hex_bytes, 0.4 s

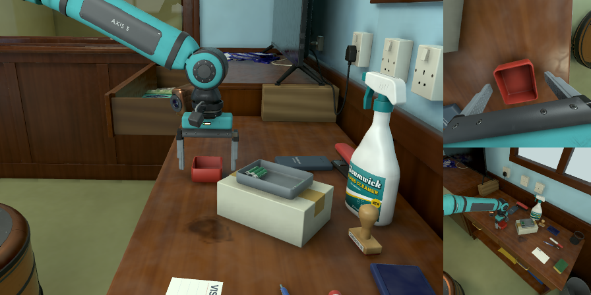R -31 345 837, -1 100 0, -100 -1 3, 110. Camera 376, 0 34 94, 100 -1 0

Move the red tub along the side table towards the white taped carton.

7FD801474800800800000
